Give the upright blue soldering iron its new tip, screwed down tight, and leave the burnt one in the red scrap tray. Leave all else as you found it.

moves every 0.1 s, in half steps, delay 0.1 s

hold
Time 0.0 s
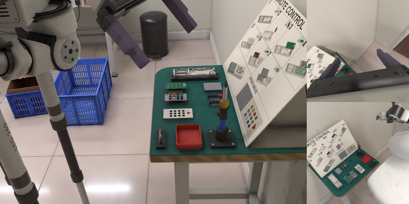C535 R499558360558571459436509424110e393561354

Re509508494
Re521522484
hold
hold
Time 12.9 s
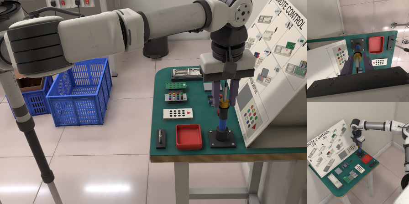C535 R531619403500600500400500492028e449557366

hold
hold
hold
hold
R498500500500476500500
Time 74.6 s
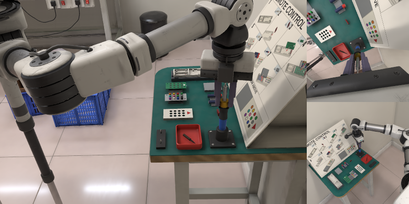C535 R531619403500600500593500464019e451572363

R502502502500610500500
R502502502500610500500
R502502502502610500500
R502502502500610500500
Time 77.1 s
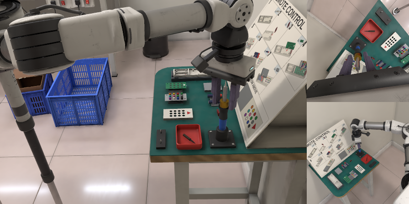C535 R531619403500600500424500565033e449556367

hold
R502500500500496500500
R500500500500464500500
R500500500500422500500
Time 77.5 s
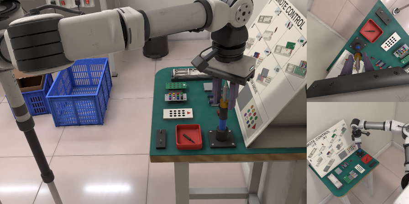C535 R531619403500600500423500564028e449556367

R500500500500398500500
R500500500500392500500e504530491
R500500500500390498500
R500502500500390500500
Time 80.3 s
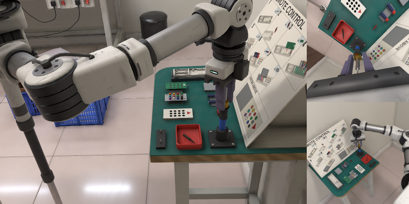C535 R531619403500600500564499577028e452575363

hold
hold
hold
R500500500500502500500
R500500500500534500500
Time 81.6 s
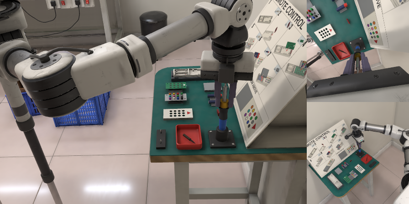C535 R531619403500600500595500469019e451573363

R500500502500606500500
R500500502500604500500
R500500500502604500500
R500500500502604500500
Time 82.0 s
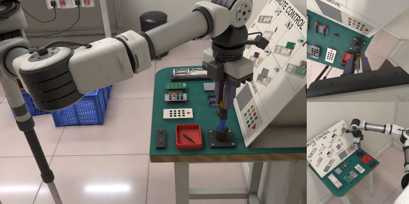C535 R531619403500600500548500412019e451570363

R500500500500606500500
R500500502500606500500e500492502
R500500502502604500500
R500500502502604500500
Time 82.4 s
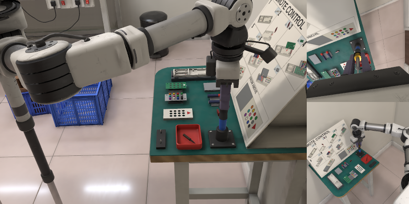C535 R531619403500600500475500403019e450567364

R500500500500604500500
R500500500500584500500
R500500500502556500500
R500500500502540500500
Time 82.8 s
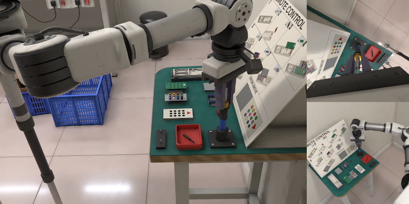C535 R531619403500600499418500442019e450564364

R500500500500536500500
R500500502500536500500
R500500502502538500500
R500500500500538500500
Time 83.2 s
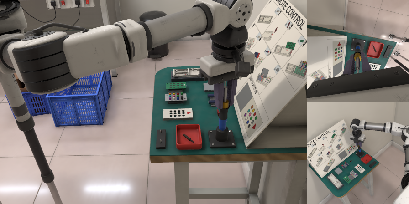C535 R531619403500600500406500467019e450563364

R500500500500536500500
R500500500500528500500
R500500500500520500500
R500500500500514500500
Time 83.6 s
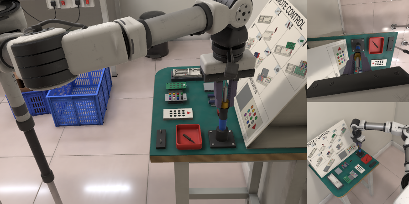C535 R531619403500600500400500490019e449562365

R500500500500514500500
R500500500500498500500
hold
hold
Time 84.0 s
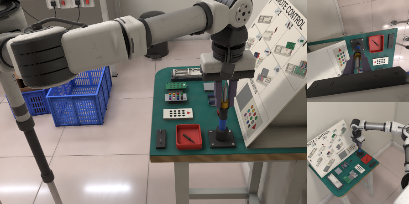C535 R531619403500600500400500496019e449561365

hold
hold
R500500500500500500521
hold
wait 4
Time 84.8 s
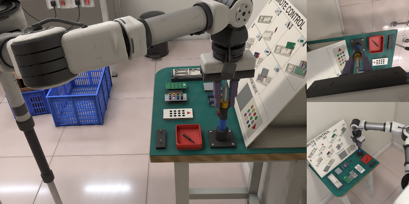C535 R531619403500600500400500495030e449561365

R500496500500498500507
R500472500500488500500
R500444500500474500511
R500418500500462500500
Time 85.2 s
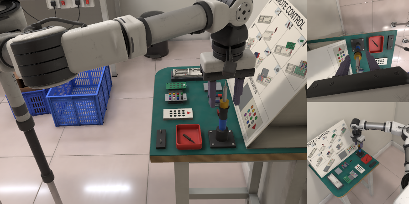C535 R531617403500600500400500491047e449561365

R496406503500452498511
R484414503493438485500
R471432506486424472508
R463446507481420467500e431488461
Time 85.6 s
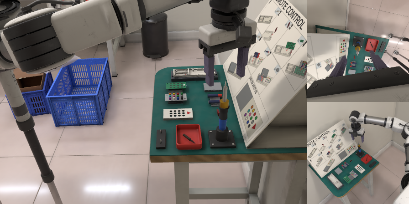C535 R530599403504600499409503458069e447554366

R461456510477420468509e442522456
R463460509471424469500e445530458
R465462507470430469504
R471468506473446475500
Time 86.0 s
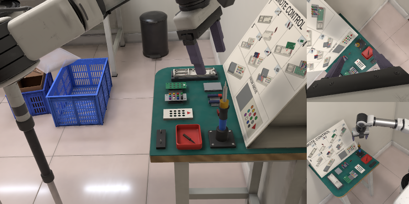C535 R522589405531595492449510415086e434556358

R478478504478462484500
R489490504488480492500
hold
R500500500
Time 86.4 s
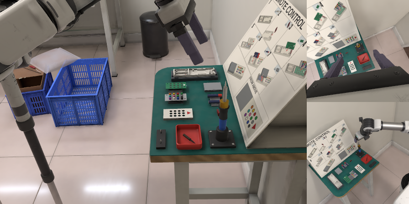C535 R518584406546588489477500403090e426556354

hold
hold
hold
hold
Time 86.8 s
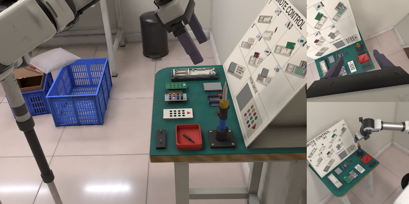C535 R518584406546588489477500403090e426556354

hold
hold
hold
hold
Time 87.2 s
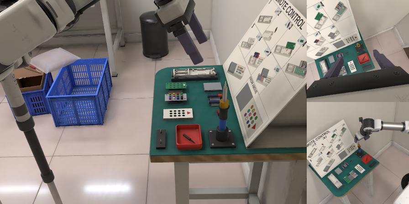C535 R518584406546588489477500403090e426556354

hold
hold
hold
hold
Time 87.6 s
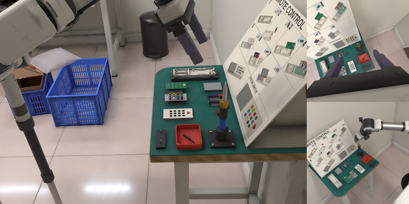C535 R518584406546588489477500403090e426556354

done
